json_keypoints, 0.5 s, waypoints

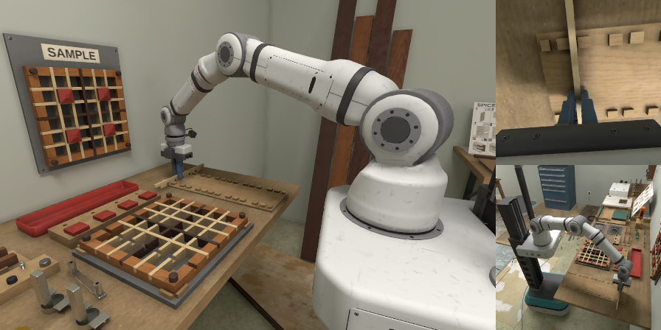R 709 -289 18, 0 0 -100, -99 14 0, 8. Base. Camera 163 481 361, 31 -90 -31, -94 -33 1
{"arm": {"points": [708.8, -289.1, 138.4, 722.3, -291.2, 18.3, 694.9, -287.4, 18.4]}, "base": [0.0, 0.0, 0.000]}

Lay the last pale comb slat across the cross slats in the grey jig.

{"arm": {"points": [708.4, -288.1, 157.9, 718.3, -289.9, 37.9, 698.5, -287.0, 37.9]}, "base": [0.2, 0.0, 0.001]}
